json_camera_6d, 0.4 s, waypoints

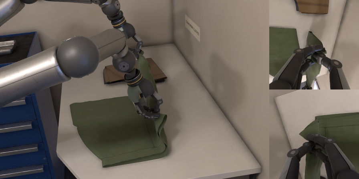R 68 85 1234, 43 76 49, -89 46 8, 0, tips 0 -7 144, 23 -11 139, 0 10 146, -23 -7 143. L 3 -155 1510, 43 77 48, 89 -44 -8, 0, tips 0 5 141, 23 12 139, 0 -11 148, -23 4 143. Base. Camera 815, -8 -88 -47
{"right": {"position": [0.068, 0.085, 1.234], "rotation": [0.159, 0.466, -0.870, -0.886, 0.456, 0.082], "gripper": 0.000, "thumb": [0.000, -0.007, 0.144], "index": [0.023, -0.011, 0.139], "middle": [0.000, 0.010, 0.146], "ring": [-0.023, -0.007, 0.143]}, "left": {"position": [0.003, -0.155, 1.510], "rotation": [-0.148, -0.462, 0.874, 0.893, -0.443, -0.083], "gripper": 0.000, "thumb": [0.000, 0.005, 0.141], "index": [0.023, 0.012, 0.139], "middle": [0.000, -0.011, 0.148], "ring": [-0.023, 0.004, 0.143]}, "base": [0.000, 0.000, 0.000]}

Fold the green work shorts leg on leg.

{"right": {"position": [0.049, 0.093, 1.232], "rotation": [0.154, 0.465, -0.872, -0.868, 0.485, 0.105], "gripper": 0.000, "thumb": [0.000, 0.023, 0.124], "index": [0.023, -0.012, 0.138], "middle": [0.000, -0.011, 0.137], "ring": [-0.023, -0.016, 0.137]}, "left": {"position": [-0.031, -0.143, 1.510], "rotation": [-0.147, -0.461, 0.875, 0.872, -0.478, -0.104], "gripper": 0.000, "thumb": [0.000, -0.017, 0.127], "index": [0.023, 0.013, 0.138], "middle": [0.000, 0.014, 0.137], "ring": [-0.023, 0.014, 0.137]}, "base": [0.000, 0.000, 0.000]}
